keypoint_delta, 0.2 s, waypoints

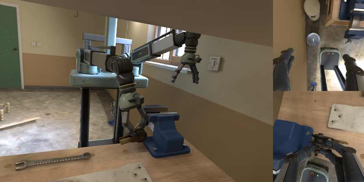R 32 275 531, 32 93 -19, -80 15 -58, 13, tips 0 -15 145, 12 23 146, -12 7 146. L 279 112 849, 0 100 0, -94 0 -35, 126, tips 0 75 145, 12 -74 147, -12 -74 147. Camera 357, 2 23 97, 99 -10 0

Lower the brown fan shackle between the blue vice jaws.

R500439505490502491510498506t500515493i500488496m500488494 L500500500
